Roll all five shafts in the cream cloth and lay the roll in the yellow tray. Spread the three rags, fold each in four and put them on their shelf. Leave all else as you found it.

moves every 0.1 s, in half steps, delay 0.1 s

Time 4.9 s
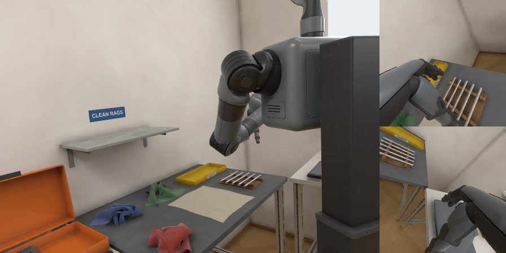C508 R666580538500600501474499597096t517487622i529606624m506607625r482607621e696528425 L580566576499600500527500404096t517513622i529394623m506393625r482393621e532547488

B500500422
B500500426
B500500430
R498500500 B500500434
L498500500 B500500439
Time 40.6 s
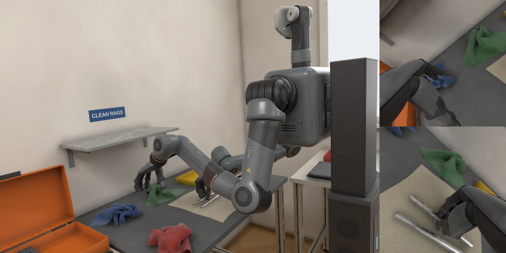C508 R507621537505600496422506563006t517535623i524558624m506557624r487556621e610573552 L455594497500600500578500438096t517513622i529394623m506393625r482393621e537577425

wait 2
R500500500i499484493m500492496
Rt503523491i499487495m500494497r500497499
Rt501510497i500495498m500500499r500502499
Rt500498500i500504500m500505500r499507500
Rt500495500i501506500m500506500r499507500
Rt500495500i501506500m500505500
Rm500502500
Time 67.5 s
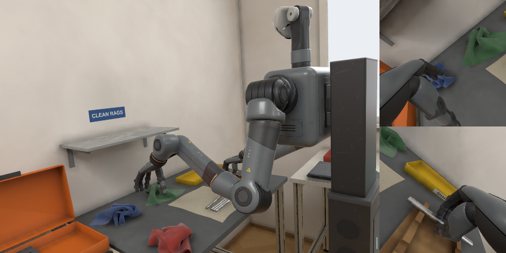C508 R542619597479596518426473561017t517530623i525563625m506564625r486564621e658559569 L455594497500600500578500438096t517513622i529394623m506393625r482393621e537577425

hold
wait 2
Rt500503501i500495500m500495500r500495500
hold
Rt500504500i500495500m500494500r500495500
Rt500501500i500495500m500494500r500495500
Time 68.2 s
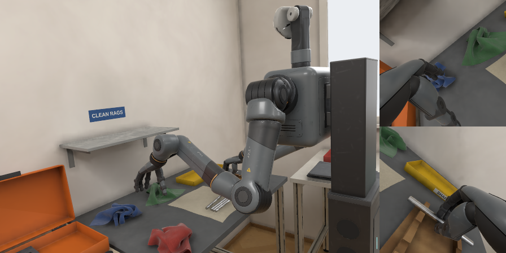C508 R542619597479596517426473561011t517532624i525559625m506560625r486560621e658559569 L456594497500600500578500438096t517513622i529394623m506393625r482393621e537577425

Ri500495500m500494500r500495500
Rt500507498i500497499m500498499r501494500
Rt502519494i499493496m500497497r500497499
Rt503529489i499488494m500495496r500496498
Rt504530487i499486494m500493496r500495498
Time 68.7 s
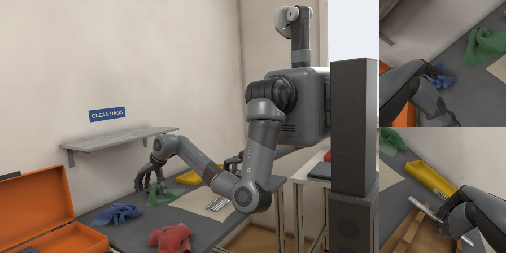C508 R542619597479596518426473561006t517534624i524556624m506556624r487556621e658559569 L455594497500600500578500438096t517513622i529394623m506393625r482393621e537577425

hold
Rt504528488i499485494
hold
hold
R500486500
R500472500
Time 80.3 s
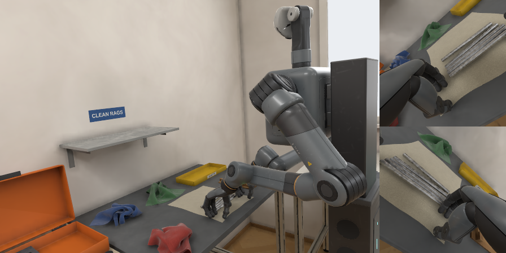C508 R552622535498600501422498563028t516525623i526569624m506569625r485569621e652568560 L519623494498600501578502438028t517476623i526431625m506431624r485431621e585564404

Lt500495500i500503500m500502500r500505500
Lt501491499i500505499m500503500
Ri500501500r500497500 Lt501487497i500506498m500504499r500503500
R498506502t501504500i500499500m500499500r500495500 L496504502t501490498i500505499m500504499r500503500
R498506504t501512498i500495499m500496499 L496504504t501491498i500505499m500504499
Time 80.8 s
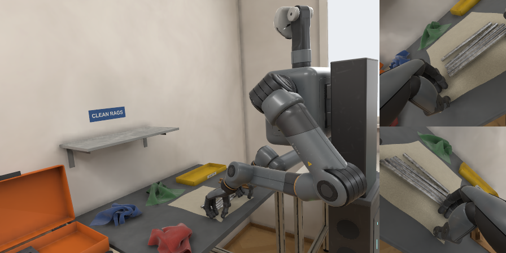C508 R552622535498600501422498563028t516525623i526569624m506569625r486567621e652568560 L518624494498600501578502437012t518464621i525437623m506436623r486437621e585564404

R496506504t502522494i499489498m500494498r500497500 L496504504t501493498i500505499m500503499r500502500
R496506504t502520494i499489498m500493498r500498500 L496504502t501489496i499507498m500505499r500503500
R496502504500500500500t503520492i499487496m500492498r500497500 L496506502t500493498
R498502504t502514494i499490497m500493498r500496500 L496504502t501490496i499507498m500505499r500503500
R498504504m500495499r500496500 L498504502t499513505i501493503m500497503r500498500
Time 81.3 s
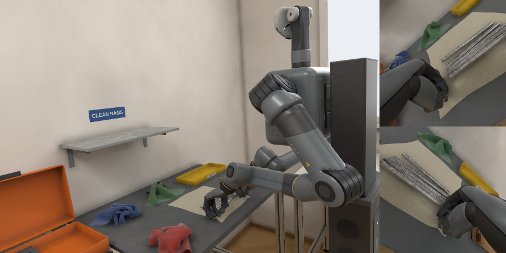C508 R551622536498600501422498563000t518547618i525559622m506559622r486562621e652568560 L517624495498600502578502437000t518455618i524444622m506442622r486441621e585565404

R500500498i499489496m500496499r500496500 L500500500t499510504i501494502m500496502r500501500
Rt502512495i499489496m500495499r500497500 Lt500498501i500500501m500499501r500502500
Ri499488496r500497500 Lt501484495i499508498m500504499
Rt502512495m500495499 Lt502482493i499510497m500505498r500502500
Rt502513494i499487496m500494498r500498500 Lt502487494i499508497m500505499r500502500
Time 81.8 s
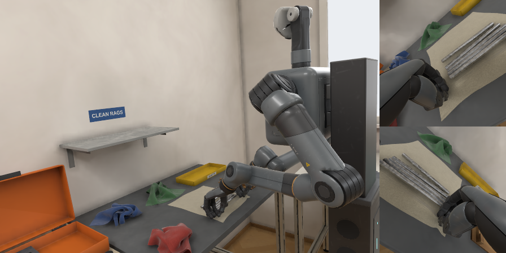C508 R551622535498600501422498563000t518547618i525558623m506557623r487557621e652569560 L517624495498600501578502438000t517453619i524443623m506444622r487443621e585565404

Rt501507497i499491497m500496499r500498500 Lt499515504i500494502m500495502r500496500
Rt501502500i500494499m500498500r500498500 Li501493502
Rt500499501i500497499m500499500r500498500 Li501493503
Rt500497502i500498500m500499500 Lt500508502i501494502m500497501
Rt500496502i500499500r500499500 Lt500508502m500498501
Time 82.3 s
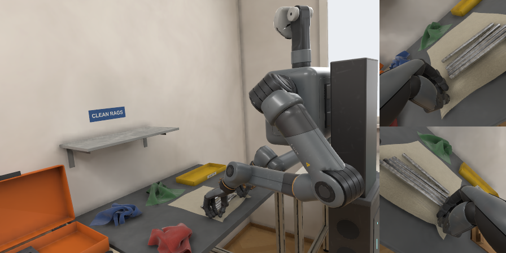C508 R551622535498600501422498563000t517544620i524557624m506556623r487554621e652569560 L517623495498600502578502438007t517464622i525440624m506439624r486439621e585565404

Rt500496502i500500501m500500501r500499500 Lt500507502i501494502
Rt500496502 Lt499508502
Ri500501500r500499500 Lt499508502
Rr500498500 Lt499508502
Ri500501500 Li500495500
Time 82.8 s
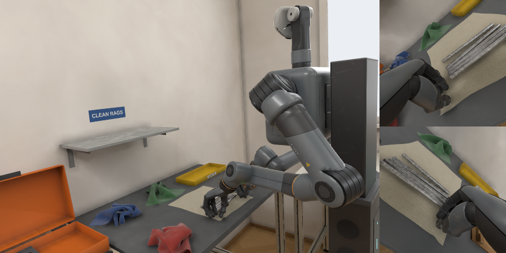C508 R551622535498600501422498563000t517540623i524557624m506556624r487552621e652569560 L517623495498600502578503437011t517466623i525438626m506438625r486439621e585565404

Rt500498500 Lt499508501
Lt499508501m500501500
Li500502500
Rt499498501 Li500504499
Rt499498501i500501500r500501500 Lt499511501i500500499m500496500r500495500
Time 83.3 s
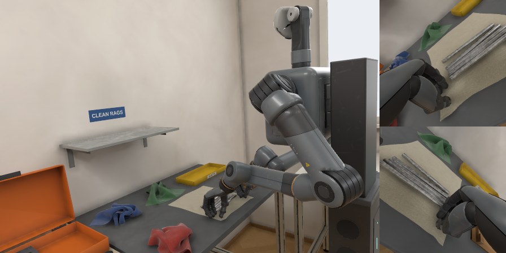C508 R551622535498600501422498563000t517539622i524557624m506556624r487551621e652569560 L517623496498600502578502437014t517468623i525436625m506439625r486439621e584565405

R502498502t499491501i501507501m500507501r499508501 L502506496t500518501i501493500m500490500r499491500
R502496502498500498500t499481502i502517502m500513501r498521501 L502502496t500525499i501487500m500487500r499486500
R500492502t500477501i502519501m500522500r498524501 L500500496t500527498i501486500m500486500
R500488504t500481500i501515500r499516499 L500498498t499522498m500490500r499490500
R500488504500502498500t500490499i501508499m500511499r499509499 L498494498500500498500t500509499
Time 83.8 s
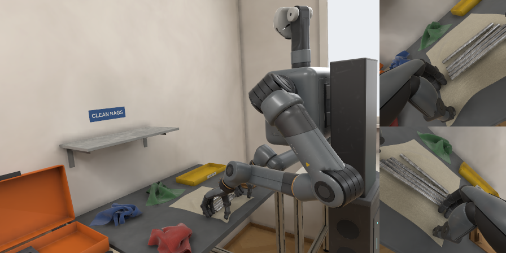C508 R551620536499600500422499563043t517517624i526576625m506576625r485575622e652568561 L517623495499600501578502438059t517497622i526421625m506422625r485423621e585565404

R500492506500506498500m500504500r500505499 L498490500498500498500t500493501
R498496508498506500500 L494490502t500488501
R498498508498508500500 L494492502500498500500t500490501
R498500508500508500500 L492496502500496498500
R498500508502508500500 L490498504500496500500t500497500
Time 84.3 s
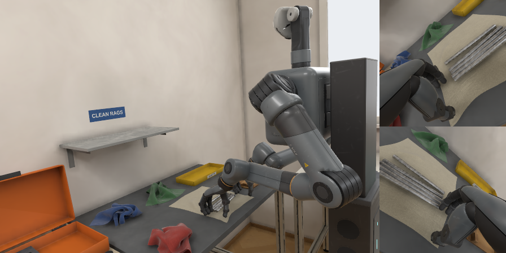C508 R551619538500600500426500567050t516513623i526579625m506580625r484580621e651569560 L516621495500600500579500439052t517488624i527420625m506420625r484420621e584566405

R498500508500508500500i500502500 L490498504500496500500
R498500506500508500500 L490500504t500499500
R500500506500506500500i500501500 L492502504500498500500e488506501
R500500504500504500500i500499500 L496502502e484504495
R498502502500504500500i500499500 L498504500500498500500e490502496
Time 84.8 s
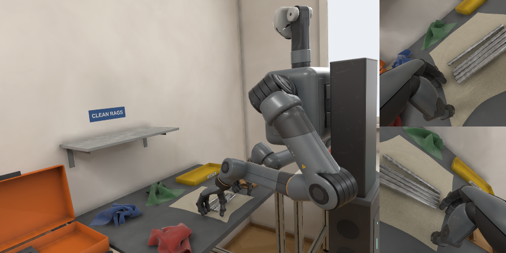C508 R550619540500600500431500572051t516513623i527580625m506580625r484580621e651570559 L514621496500600500581500441050t517486623i527420625m506420625r484420621e581567406

R498506502 L498504500
R500508502 L500504500
L500504500
hold
R500502500 L500500500
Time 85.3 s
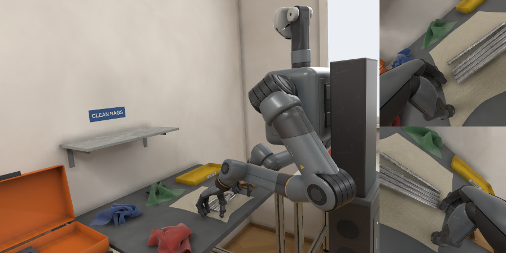C508 R550620540500600500431500573051t516513623i527580625m506580625r484580621e651570558 L513622496500600500581500441050t517486623i527420625m506420625r484420621e581567406

hold
hold
L500502500
R500506498 L500506500
R500510498 L500510500
R500510500 L500510500
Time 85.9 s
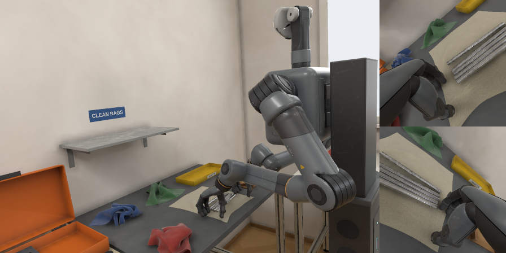C508 R550621540500600500431500573051t516513623i527580625m506580625r484580621e651570558 L513623496500600500581500441050t517486623i527420625m506420625r484420621e581567406

R500508500 L500508500
R500508500 L500510500
L500508500
Rt501501500
hold
Ri500501500
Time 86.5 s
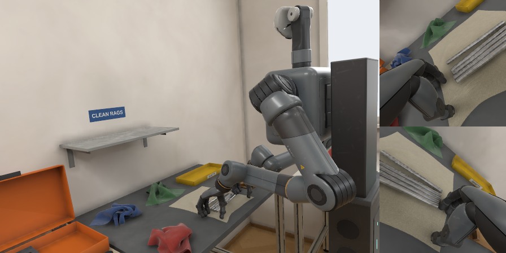C508 R550622540499600500431500573050t517513624i527580625m506580624r484580621e651570558 L513623496500600501581500441050t517487623i527420625m506420625r484420621e581568406

hold
Rt501501501
Rm500501501
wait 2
Rr500498500 L500506500r500503500
R500506500t500505499i500497500m500499500r501494500 Lt501494500i500503500m500502500r501506500
R500506502t501512499i500494500m500497500 Lt501488499i500506499m500503499
Rt501520497i499489499m500494499 L498508502t501480497i499511499m500506499
R500506502t502524495i499486498m500491499r500497500 Lt502476495i499514498m500508499r500503500
R498506504t501516496i499488498m500492499r500495500 L498506500m500508499r500505500
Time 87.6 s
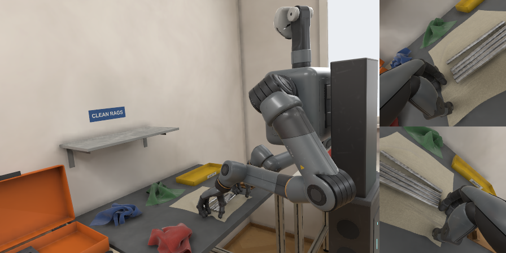C508 R550622540500600500431500573029t517528622i526573624m506575624r485574621e650570558 L513623497500600501581500441029t517472622i526428624m506425624r485426621e580568406

Rt500505499i499493499r500495500 L498504500t500494499m500506499r501507500
R500504502t499495501i500499500m500499500r500498500 L498506500t498518504i501491502m500497501r500498500
Rt499488503i500504501m500502501r500501500 Lt498518505m500497502r500498500
R500506502t499485503i501506501m500503501r500503500 L500506500t499513503i501489503
Rt499490503i500504502m500501502r500501500 L498508500m500502501r500501500
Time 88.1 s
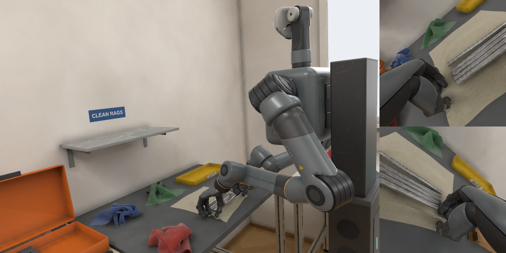C508 R549622541499600500431499572024t517529622i525568623m506570623r485571621e650570558 L512623497500600501581501441029t517474623i526428625m506428625r485428621e580568407

R498508504t500493502i500503502 Lt500506501i500497501m500502500
Rt500498501i500500501m500499501r500497500 L498510500t500502501i500501501m500503500r500503500
R500510504t500504500i500499500m500499500r501493500 L498508500t500498500i500502500m500501499r501506500
R500508504t501509498i500497499m500498499 L498508500t501491499i500505499m500502499
R498508504t501513497i500494498m500497499 L496508502t501484496i499509497m500504498r500504500
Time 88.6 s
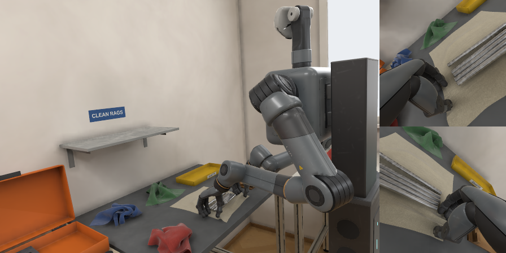C508 R549622541499600500431500572023t517528623i525568624m506568624r486566621e650570558 L512623497500600501581501441025t517472623i526431625m506431624r486434621e580569407

R498506504i500495499r500498500 Lt501485496i499509498m500505499
Lr500502500
Rt500501500r500498500 Lt500499500i500501500r500503500
Rt500498501i500500501 Lt500504502i500499501
Rt500496502i500501501m500500501r500498500 Lt499506502i500498501m500500501r500502500
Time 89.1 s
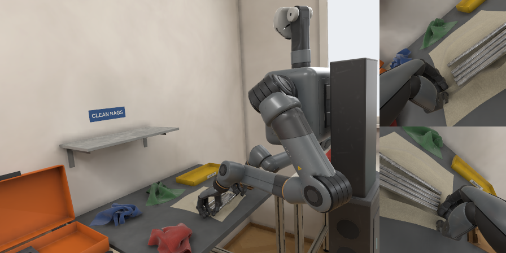C508 R548622541499600500431500573011t518537621i525563623m506566623r486563621e650570558 L512624498500600501581501441006t518459620i525439623m506436623r486437621e579569407

Rt500495502i500502501 Lt499506502i500498501r500502500
Rr500498500 Lt499505502
Ri500501500 Li500497501
Lt500503501r500501500
Rt500501500i500499500m500499500 Lt500504501
R500506502t500510497i500494499m500496499 L500502498
Rt502520492i499489496m500493498 L500498498
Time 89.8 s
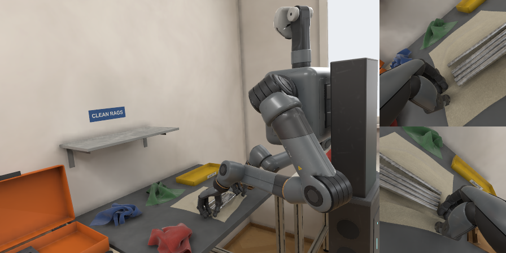C508 R548622541499600500431500572013t518535622i525563624m506565624r486560621e650570558 L512623497500600501581501441013t517465622i525437624m506436624r486440621e579569407

Rt503524489i499486495m500492497r500499500 L500494500
R500504502t502517492i499489496m500494498 L500490500
Rr500499500 L502486500t500505501i500497501m500497501r500496500
R500502502t502516493i499488496m500496499r500498500 L504486500t500510501i501493501m500492501r499491500
R500504504i499487496 L510492498500502502500t500512500i501491500m500490500r499486500
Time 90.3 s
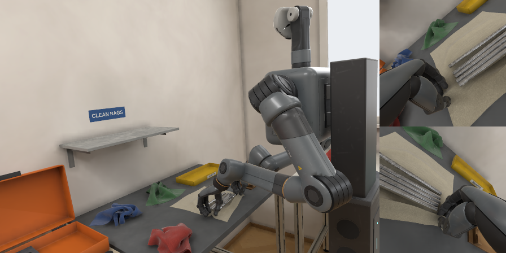C508 R548622542500600500431500572000t517546619i525559623m506559622r486559621e649570558 L512621497500600501581500441020t517471624i525434625m506434625r486438621e580569407

Rt503516492i499486495m500495498r500498500 L516496497500504504500t500509500i501493500r499491500
R500504502t503517492i499486495r500498500 L518498495502506502500r499494500
Ri499486495m500494498 L516500495502506502500
L514504495
Ri499485494r500499500 L510508496500502502500
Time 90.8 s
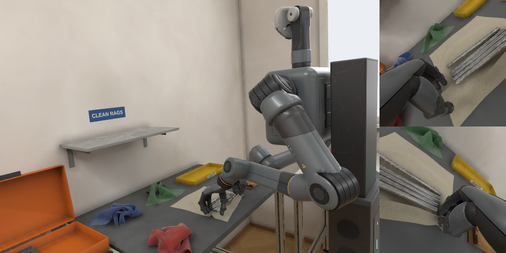C508 R548622542500600500431500572000t517546619i525559624m506558623r487556621e649571558 L516620496498600501578503438039t517481624i526425625m506425624r485425621e583565404

Rt503518491m500494498 L506510500
Rr500499500 L502510500
L500508500
L498506500
Ri499485494
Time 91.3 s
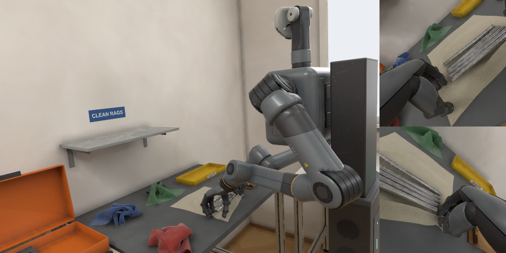C508 R548622542499600500431500572000t517546620i525559624m506558623r487555621e649571558 L517622496497600501578503438040t517481624i526425625m506425624r485425621e583565403

hold
hold
L502502500
L506504500502500500500
L508506498
L508508498
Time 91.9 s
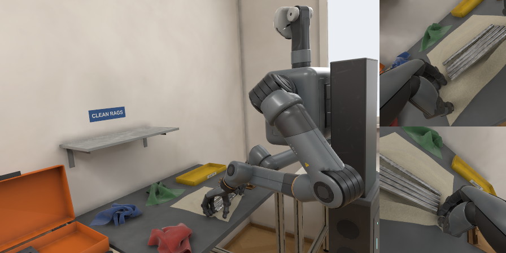C508 R548622542499600500431500572000t517546620i525559624m506558623r487555621e649571558 L518623496497600502578504438039t517481624i526425625m506425624r485425621e584564403

L508510498500500498500
hold
L504508498t501503500
Lt501504500
Lt501505500
L500506500t502506501
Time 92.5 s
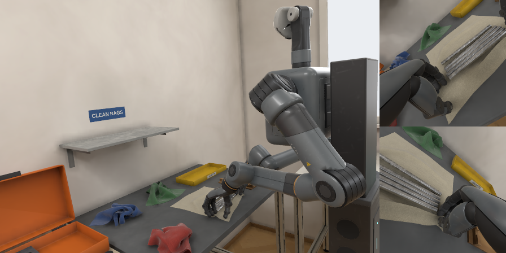C508 R548622542499600500431500572000t517546620i525559624m506558623r487555621e649571558 L519623495498600502578503438038t516480623i526425625m506425624r485425621e585564403

hold
hold
Lt501505501
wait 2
L496508502
L494506504
L494506504t501502500
L494508506
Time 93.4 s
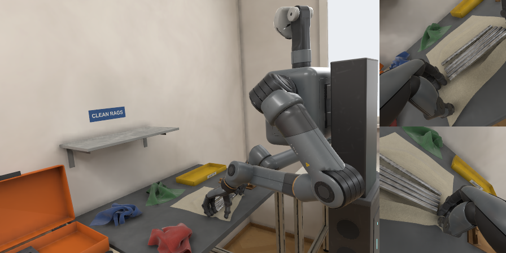C508 R548622542499600500431500572000t517546620i525559624m506558623r487555621e649571558 L518623496498600502578503438043t517485624i526425625m506425624r485425621e584565404

L492506506t500499500
L492506506t501496500
L492506506t501495500
L492506506t501494500
L492506504t500494500
